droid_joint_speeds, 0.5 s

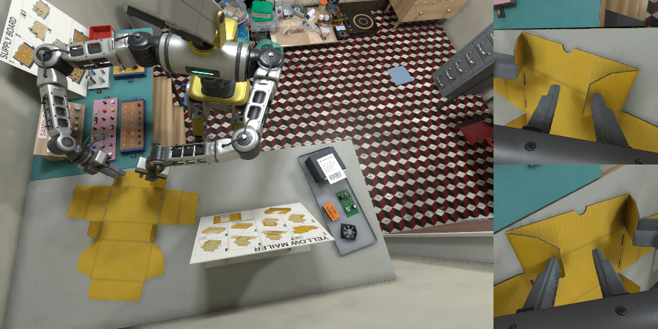R joints 94 74 -109 96 120 -57 0, 453 -314 73, 17 52 -84, -19 85 48, 41. L joints 88 -3 -101 77 84 -49 86, 444 -193 72, 16 -49 -86, 0 87 -50, 40. Torso joints 406. Base. Camera 626 207 935, -32 -2 -95, -14 99 3

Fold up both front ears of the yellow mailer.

[-0.10, -0.09, -0.13, -0.11, 0.16, 0.17, -0.22, 0.72, -0.12, -0.02, -0.11, -0.07, -0.07, 0.19, -0.02, 0.73, -0.002, 0.000, 0.000, 0.000]
